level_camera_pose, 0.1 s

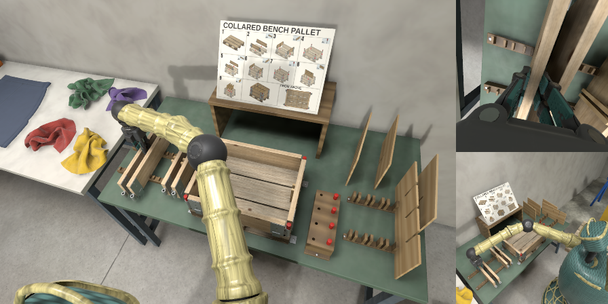R -493 952 779, 0 100 0, 94 0 -33, 18. Base. Camera 1062, -9 79 60, 99 11 0
R377738445500600500594500467018 B500500500

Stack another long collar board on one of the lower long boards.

R377734445500600500594500467000
